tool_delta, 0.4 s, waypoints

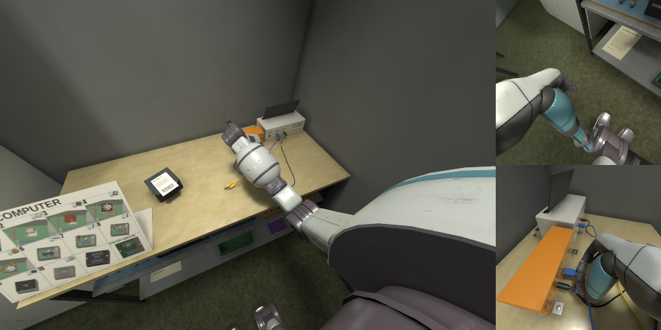R 3 657 702, -18 91 38, 95 6 31, 0, tips 24 46 134, 27 66 136, 9 55 79. L -234 845 -150, 47 88 7, 88 -47 6, 119, tips 21 14 152, 30 -130 154, 6 -130 154. Base. Head -31 49. Camera 1496, 0 75 66, 100 0 0

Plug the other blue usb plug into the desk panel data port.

R503500501499503502501t501506497i501493496m500500500 L500500500500500500500t500500500i500500500m500500500 B500501500
